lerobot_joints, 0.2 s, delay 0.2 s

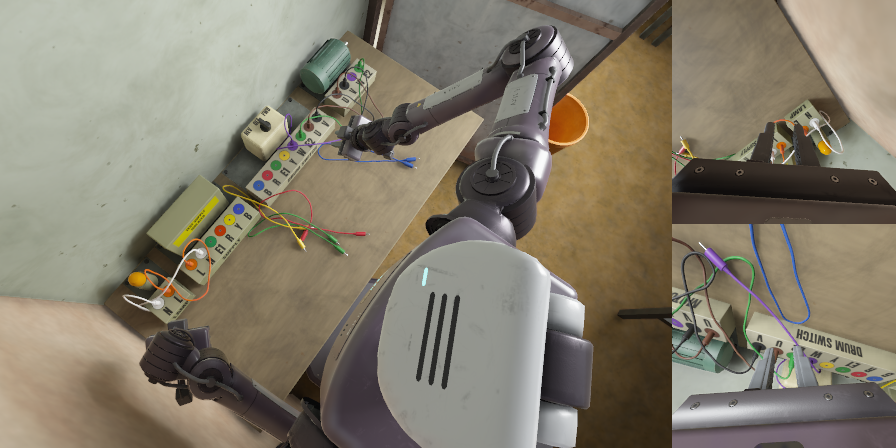R joints 57 78 -112 105 1 -29 72, 436 -384 934, 59 -4 -81, -27 93 -24, 24. L joints -17 1 2 129 9 -100 -54, 386 248 1050, 21 0 -98, 68 71 15, 24. Torso joints 928. Base. Camera 173 60 1939, 11 -23 -97, -80 -59 5
{"right_j1.pos": 56.7, "right_j2.pos": 78.4, "right_j3.pos": -112.3, "right_j4.pos": 105.4, "right_j5.pos": 1.1, "right_j6.pos": -28.6, "right_j7.pos": 72.4, "right_grip.pos": 21, "left_j1.pos": -16.8, "left_j2.pos": 1.1, "left_j3.pos": 1.8, "left_j4.pos": 128.9, "left_j5.pos": 9.1, "left_j6.pos": -100.3, "left_j7.pos": -54.4, "left_grip.pos": 22, "t1.pos": 927.7, "forward.pos": 0.0, "left.pos": 0.0, "turn_left.pos": 0.0}

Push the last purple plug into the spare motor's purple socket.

{"right_j1.pos": 65.3, "right_j2.pos": 73.8, "right_j3.pos": -107.5, "right_j4.pos": 94.5, "right_j5.pos": -32.9, "right_j6.pos": -22.6, "right_j7.pos": 64.0, "right_grip.pos": 27, "left_j1.pos": -16.8, "left_j2.pos": 1.1, "left_j3.pos": 1.8, "left_j4.pos": 128.9, "left_j5.pos": 9.1, "left_j6.pos": -100.3, "left_j7.pos": -54.5, "left_grip.pos": 22, "t1.pos": 927.7, "forward.pos": 0.0, "left.pos": -0.2, "turn_left.pos": 0.0}
